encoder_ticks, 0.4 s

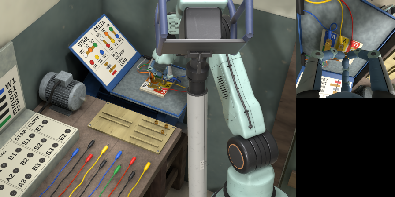R joints -4 29 82 0 57 -118, 544 40 67, 0 1 -100, -54 84 1, 7, tips 0 -11 132, 11 6 132, -10 6 132. Torso joints 166. Base. Camera -847 685 1344, 68 -28 -67, -37 -93 2
2003,2380,2986,2044,2697,700,7,0,-11,132,11,6,132,-10,6,132,166,0,0,2048

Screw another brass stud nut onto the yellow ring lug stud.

2011,2415,2959,2039,2684,528,0,0,-6,129,4,2,127,-3,2,127,166,0,0,2048
